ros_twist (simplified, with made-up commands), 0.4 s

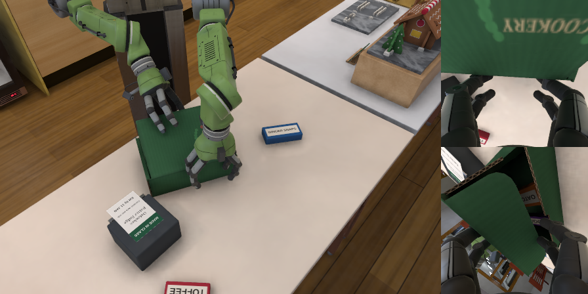R 478 5 949, 70 30 -65, -71 37 -60, 86, tips 18 -51 147, 18 51 147, -18 49 147, -18 -51 147. L 620 70 878, 1 -9 -100, -8 99 -9, 72, tips 19 43 147, 18 -44 147, -18 -44 147, -18 44 147. Base. Camera 1140 -45 1570, -65 17 -74, 26 96 -1

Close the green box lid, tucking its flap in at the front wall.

right_twist: {linear: {x: 0.012, y: 0.005, z: -0.009}, angular: {x: -0.27, y: 0.50, z: -0.02}}
right_gripper: {position: 0.086}
right_thumb: {thumb_x: 0.000, thumb_y: 0.000, thumb_z: 0.000}
right_index: {index_x: 0.000, index_y: 0.000, index_z: 0.000}
right_middle: {middle_x: 0.000, middle_y: 0.007, middle_z: 0.001}
right_ring: {ring_x: 0.000, ring_y: 0.000, ring_z: 0.000}
left_twist: {linear: {x: 0.000, y: 0.000, z: 0.000}, angular: {x: 0.00, y: 0.00, z: 0.00}}
left_gripper: {position: 0.070}
left_thumb: {thumb_x: 0.000, thumb_y: 0.000, thumb_z: 0.000}
left_index: {index_x: 0.000, index_y: 0.001, index_z: -0.003}
left_middle: {middle_x: 0.000, middle_y: 0.000, middle_z: 0.000}
left_ring: {ring_x: 0.000, ring_y: 0.000, ring_z: 0.000}
cmd_vel: {linear: {x: 0.000, y: 0.000}, angular: {z: 0.000}}
